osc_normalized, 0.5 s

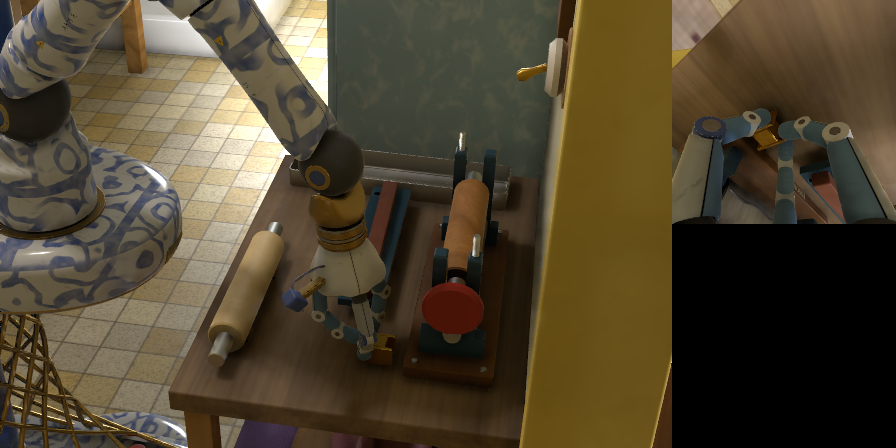R 528 -115 26, 13 0 -99, -50 86 -6, 18, tips 0 -25 145, 2 1 137, -20 14 146. Base. Camera 726 -1081 840, -19 82 -55, 97 22 0

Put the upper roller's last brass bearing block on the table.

[0.000, 0.000, 0.000, 0.000, 0.000, 0.000, 0.40, 0.000, -0.046, 0.004, 0.120, 0.070, 0.050, -0.040, 0.019, 0.002, 0.000, 0.000, 0.000]
